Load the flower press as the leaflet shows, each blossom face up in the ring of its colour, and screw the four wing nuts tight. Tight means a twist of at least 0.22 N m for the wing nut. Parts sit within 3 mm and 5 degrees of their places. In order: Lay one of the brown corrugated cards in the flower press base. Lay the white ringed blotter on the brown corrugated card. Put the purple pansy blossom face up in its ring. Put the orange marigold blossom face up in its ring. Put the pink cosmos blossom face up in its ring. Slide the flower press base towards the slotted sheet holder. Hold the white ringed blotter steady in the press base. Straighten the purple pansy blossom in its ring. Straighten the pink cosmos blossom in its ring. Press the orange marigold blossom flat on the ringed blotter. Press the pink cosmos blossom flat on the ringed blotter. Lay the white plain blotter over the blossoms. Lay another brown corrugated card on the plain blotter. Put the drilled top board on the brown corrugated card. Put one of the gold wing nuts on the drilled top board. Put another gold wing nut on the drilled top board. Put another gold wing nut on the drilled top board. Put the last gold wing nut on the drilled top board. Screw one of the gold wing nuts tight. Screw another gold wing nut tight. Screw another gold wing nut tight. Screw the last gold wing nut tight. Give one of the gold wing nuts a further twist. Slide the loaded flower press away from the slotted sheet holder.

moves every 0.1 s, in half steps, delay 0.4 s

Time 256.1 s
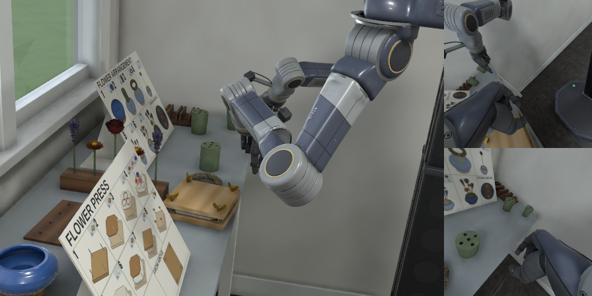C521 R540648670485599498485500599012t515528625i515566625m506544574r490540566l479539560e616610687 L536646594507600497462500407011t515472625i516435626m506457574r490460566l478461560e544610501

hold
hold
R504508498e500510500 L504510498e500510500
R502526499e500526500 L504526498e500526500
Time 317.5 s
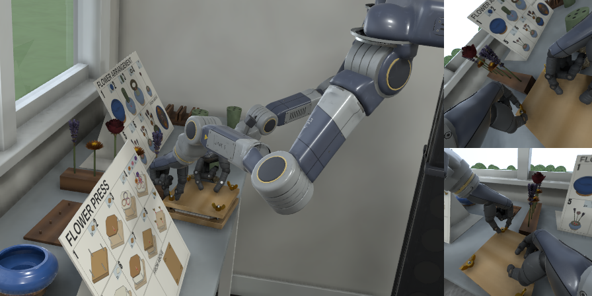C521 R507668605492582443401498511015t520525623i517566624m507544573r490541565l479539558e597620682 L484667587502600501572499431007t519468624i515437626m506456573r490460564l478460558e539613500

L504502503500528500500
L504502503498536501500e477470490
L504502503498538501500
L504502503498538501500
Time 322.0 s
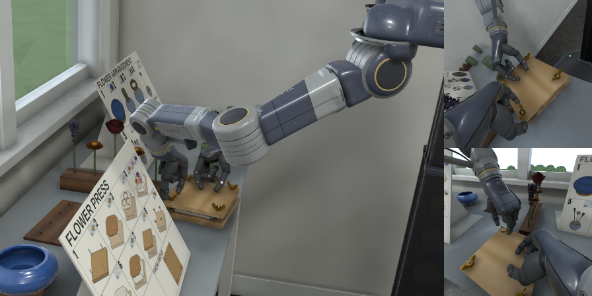C521 R507668605492582443401498511014t520525623i517566624m507544573r490541565l479539558e597620682 L484666588497600491455490411026t514482624i515426625m506456574r490460566l479461559e519597514

L513486495507468483500e515506477
L516490496509468482500e518508475
L518494495509468482500
L518498495509468482500
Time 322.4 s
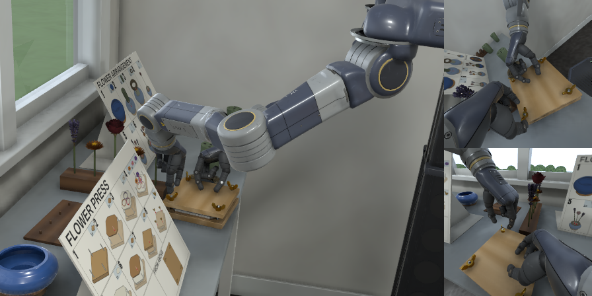C521 R507668605492582443401498511014t520525623i517566624m507544573r490541565l479539558e597620682 L485660588503600491480492402024t515480624i515426625m506456574r490460566l479461559e522597507

L517500493509468482500
R505524497 L519502493508470480500
R505518497 L520504494508470480500
R505512497 L520506494509468482500e530516475
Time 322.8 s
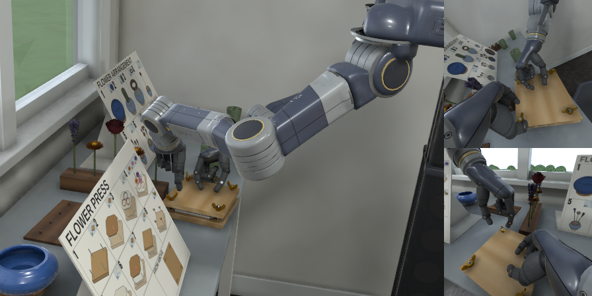C521 R507668605492582443401498511014t520525623i517566624m507544573r490541565l479539558e597620682 L489658587517599500503499400024t515480624i515426625m506456574r490460566l479461559e526599502

R506500499 L519508493507468483500e533516476
R505486497 L519510493507468483500e535522482
R502466495 L518514495509468482500e539524484
R501448493t499498500i500502500m500500502r500500502l500500502 L517514493509470482500
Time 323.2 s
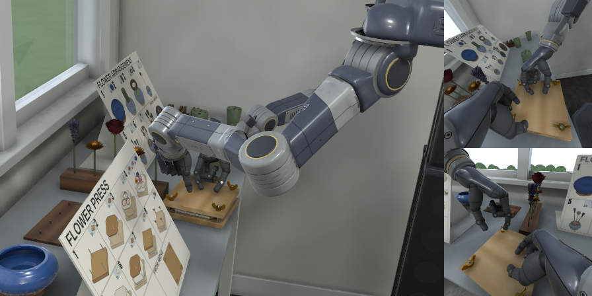C521 R507668605492582443401498511015t520525623i517566624m507544573r490541565l479539558e597620682 L494658587530595511527503404024t515480624i515426625m506456574r490460566l479461559e533604497

R499440489504494498500e464470517 L515516494507470483500
R494440485506486499500i500501500l500500501e445456524 L512516496507472483500
R491450487508476498500 L505514497505480488500
R488462495512470498500 L504510498503486492500
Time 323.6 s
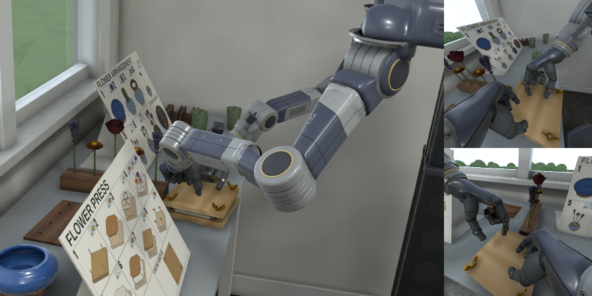C521 R507665604494583444401500511020t516522624i515572625m507544573r490541565l479539558e596620683 L497660586538589525550503414024t515480624i515426625m506456574r490460566l479461559e541609492

R486468503513468500500
R487472509511466499500
R483478515512464501500
R481486519511464503500 L502500499
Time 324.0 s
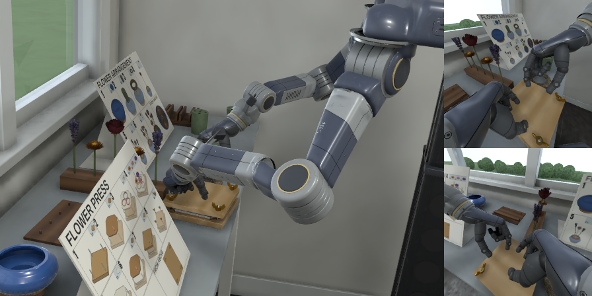C521 R506653602500585448400501501022t515521624i515573625m507544575r490541566l479539560e586611687 L500663585542583538566501425024t515480624i515426625m506456574r490460566l479461559e548613490

R482494521509464504500
R485498523509464504500
R487504523510464506500
R487510523509466509500
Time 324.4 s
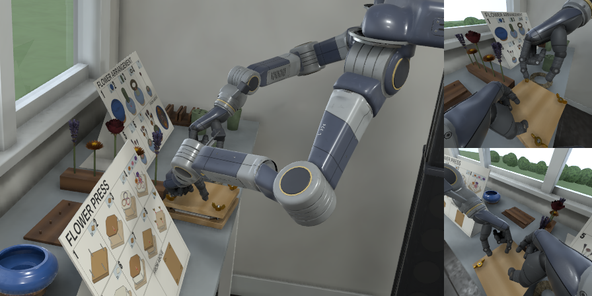C521 R503647604513590458403502476022t515521624i515573625m507544575r490541566l479539560e573595691 L500664585542582539569500427024t515480624i515426625m506456574r490460566l479461559e549613490

R489514522509466509500
R490516521510464511500e485506485
R490518521508464511500e485504485
R492518520509466513500
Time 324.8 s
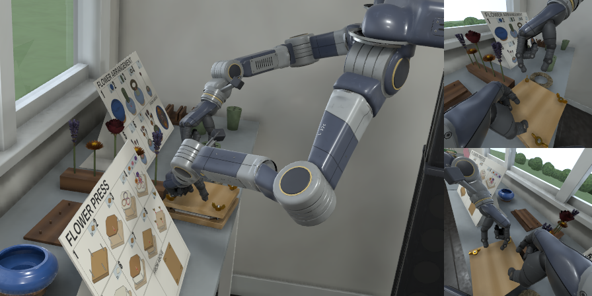C521 R499647609519593469413502451022t515521624i515573625m507544575r490541566l479539560e569591690 L500664585542582539569500427024t515480624i515426625m506456574r490460566l479461559e549613490

R494520519509466513500
R495520516510466515500
R494522514511468517500
R496522513511470517500
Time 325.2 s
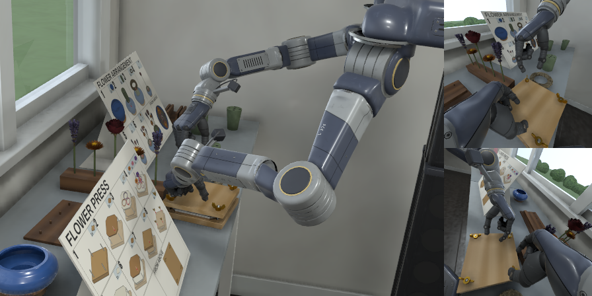C521 R496650614519596480429500430022t515521624i515573625m507544575r490541566l479539560e567592688 L500664585542582539568500427024t515480624i515426625m506456574r490460566l479461559e549613490

R498522513508470516500
R499522512508472516500
R500518509506480512500
R502510504505488509500
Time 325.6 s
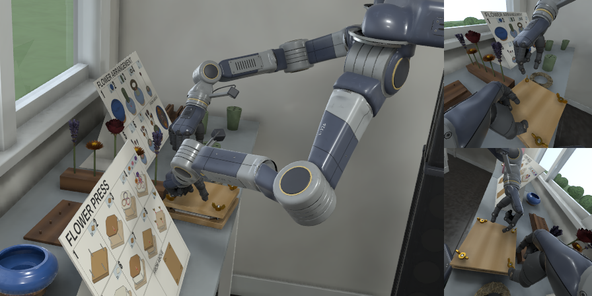C521 R494655618512599492448499414022t515521624i515573625m507544575r490541566l479539560e565594685 L500664585542582539568500427024t515480624i515426625m506456574r490460566l479461559e549613490

R501504502
hold
R503500501
hold
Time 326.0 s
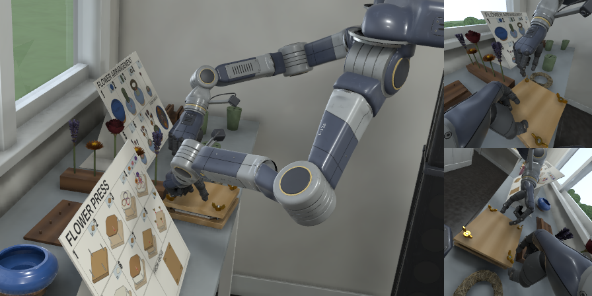C521 R493660621502600499466499406022t515521624i515573625m507544575r490541566l479539560e565596683 L500664585542582539568500427024t515480624i515426625m506456574r490460566l479461559e549613490

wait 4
L504498500
hold
hold
hold
R501500502 L504504500
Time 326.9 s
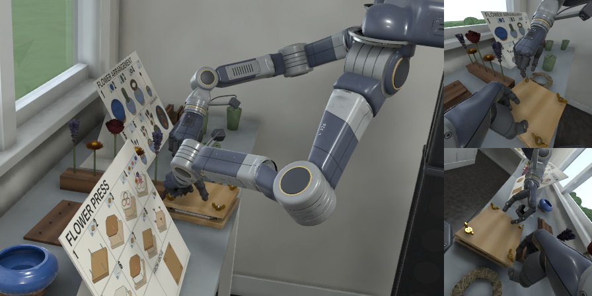C521 R492661621500600500468500405022t515521624i515573625m507544575r490541566l479539560e565597683 L500664585542582539568500427024t515480624i515426625m506456574r490460566l479461559e549613490

R501504502 L504512498
R500508500e494496497 L504520498500498500500
R500510500e494496497 L505522497
R498508501e494502492 L505518497
R499508503 L503514501
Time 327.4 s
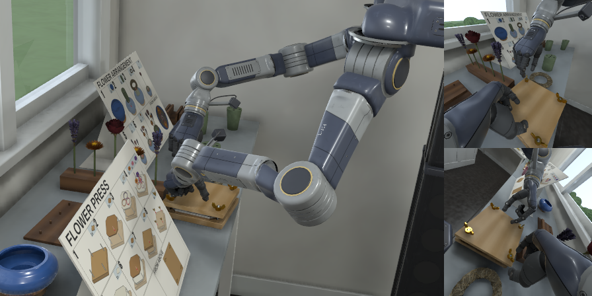C521 R492661621500600500468500405022t515521624i515573625m507544575r490541566l479539560e565597683 L500664585542582539568500427024t515480624i515426625m506456574r490460566l479461559e549613490

R498508505 L503516501t500497500i500503500
R497508508 L503522501t499491499i500508499m500500498r500499498l500499498
R497508508 L504524500t499485497i500514497m500500497r500500497l500500497
R497508508 L506526499t498484497i500515497m500500497r500500497l501500497
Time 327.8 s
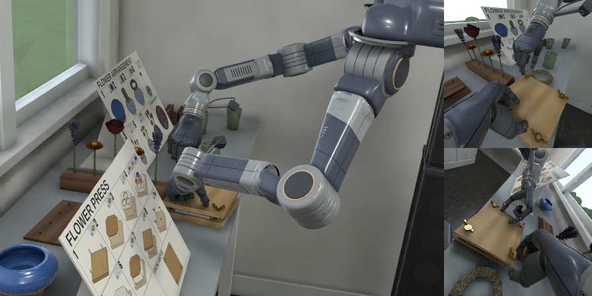C521 R492663621500600500468500405022t515521624i515573625m507544575r490541566l479539560e564597682 L500668585542582540569500428024t516480624i516426625m506456574r490460566l479461559e551615491

R498506505 Lt498491498i500512498m500500497r500500497l501500497
R500502504 Lt498501500i499506499m500500497r500500497
R501500502 Lt498506502i498503500m500500497r500500497l500500498
Lt498508502i498501500m500500497r500500497l500500498
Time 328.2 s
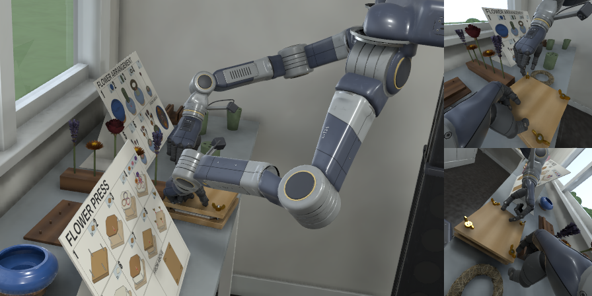C521 R491665622500600500468500405022t515521624i515573625m507544575r490541566l479539560e564598681 L500668585541581541569501428017t518475623i517429625m506456572r490460564l479461558e551616492

Lt498509502i498500500m500500497r500499498l500499499
Lt497509502i498499501m500500499r500498500
Lt497509502i498499501m500500502r500499502l500500501
R503500510 Lt497509502i498498501m500500503l500500502
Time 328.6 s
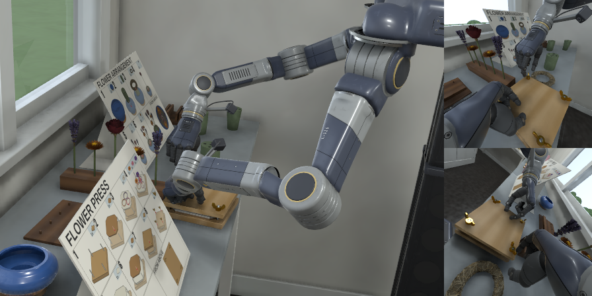C521 R491666624500600500468499405022t515521624i515573625m507544575r490541566l479539560e564598681 L499668586540581542570503428008t518466622i517432624m506456568r490460561l479461555e552616492

R507500519 Lm500500504r500501503l500501503
R513500520 L510524497495502498500t497508502
R519500515 Lm500500502r500500502
R525500509 Lt497508502m500500502l500500501
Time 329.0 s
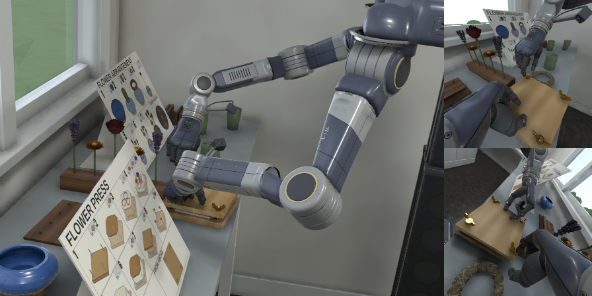C521 R491666624500600500468499405022t515521624i515573625m507544575r490541566l479539560e564598681 L500668585540581542570502428011t518469622i517430625m506456567r490459560l479460554e552616492

R529500503 L508524498r499500501
R528500492i501495500 Ll501500501
R525500483i501495500 Lr500500501
R518502475i501496500e496496502
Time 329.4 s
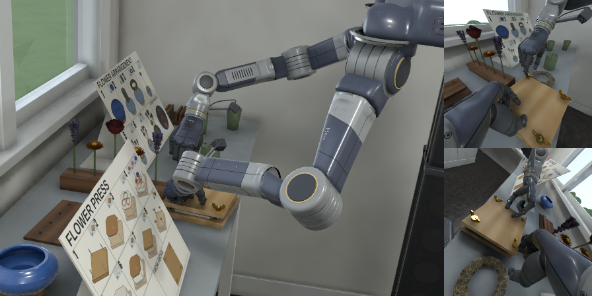C521 R493666627499600499468499405024t515521624i515577626m507544575r490541566l479539560e567599684 L500668585540581542570503428012t519470623i517430625m506456571r491459563l479461557e552616492

R511502469e492496497
R502502470i501501500 Lm500500501
R494500471i501504500 Ll500500501
R486500478i500505500
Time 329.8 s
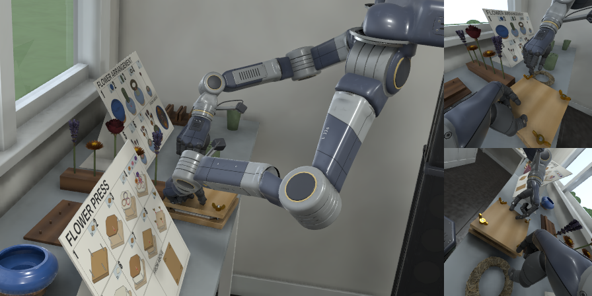C521 R498665627499600500468499405022t515521624i515572625m507544575r490541566l479539560e571600686 L500668585541581542570502428012t519470623i517430625m506456572r490459564l479461558e552616492

R479500486i500506500
R477500494500502500500i499506501
R476500501i499506501
R477500512i498505501
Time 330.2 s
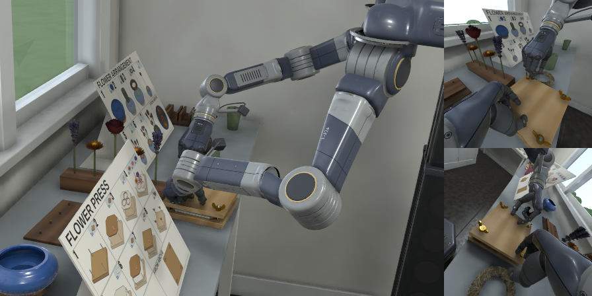C521 R499666621500600500468500405020t515521624i516568625m507544575r490541566l479539560e569599685 L500668585541581542570502428012t519470623i517430625m506456573r490459564l479461558e551616492

R479500520i498504500
R486500525
R492500529i499500500
R500500530i499497500
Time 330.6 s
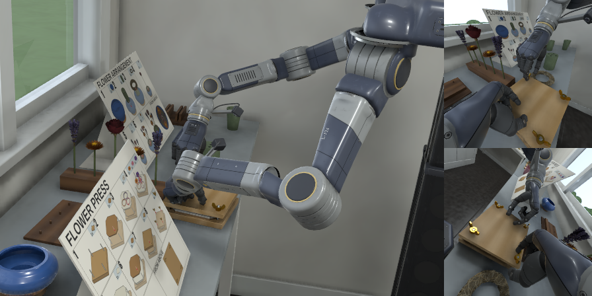C521 R494666619500600499468500405022t515521624i516573625m507544575r490541566l479539560e565599682 L500668585541581542570502428012t519470623i517430625m506456573r490459564l479461559e551616492

R508500528i500495500e510494515
R516500521i500493499
R522500516i501492499
R525500505i501491499
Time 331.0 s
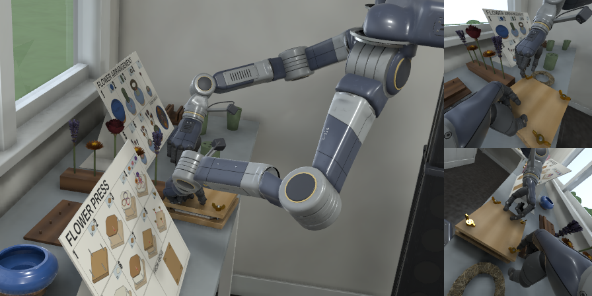C521 R491666624500600499468499405026t515521624i515579626m507544575r490541566l479539560e565599681 L500668585541581542570502428012t519470623i517430625m506456573r490459564l479461559e551616492

R526500498i502491499
R526502489
R524502481i502495500
R518502475
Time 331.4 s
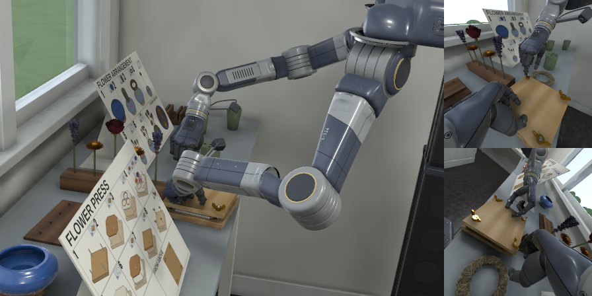C521 R494666628499600499467499406025t515520624i514578625m507544575r490541566l479539560e568599685 L500668585541581542569502428012t519470623i517430625m506456573r490459564l479461559e551616492

R512502471i501500501
R503504471i500503501
R495504473502500499500i500505501
R488502477i499507501
